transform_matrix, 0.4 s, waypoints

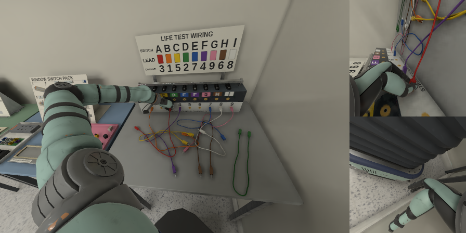R 56 -300 382, -21 -42 -88, 50 73 -47, 81, tips 13 -10 103, 18 89 104, 3 90 105. L 512 475 896, 47 28 -84, -50 87 1, 0, tips 20 -32 103, 13 -49 105, 5 -38 52. Base. Head 41 37. Camera 134 54 1349, 51 53 -68, 65 -76 -10
right matrix: -0.839 0.502 -0.210 0.056 0.541 0.726 -0.424 -0.300 -0.061 -0.469 -0.881 0.382; gripper: 0.081; thumb: 0.013 -0.010 0.103; index: 0.018 0.089 0.104; middle: 0.003 0.090 0.105
left matrix: -0.728 -0.501 0.468 0.512 -0.416 0.865 0.280 0.475 -0.545 0.009 -0.839 0.896; gripper: 0.000; thumb: 0.020 -0.032 0.103; index: 0.013 -0.049 0.105; middle: 0.005 -0.038 0.052
base: 0.000 0.000 0.000
head: 0.712 0.640

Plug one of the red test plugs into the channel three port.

right matrix: -0.839 0.502 -0.211 0.057 0.541 0.725 -0.427 -0.300 -0.061 -0.472 -0.879 0.382
left matrix: -0.722 -0.510 0.467 0.513 -0.422 0.860 0.288 0.476 -0.549 0.011 -0.836 0.897; thumb: 0.019 -0.066 0.082; index: 0.022 -0.013 0.081
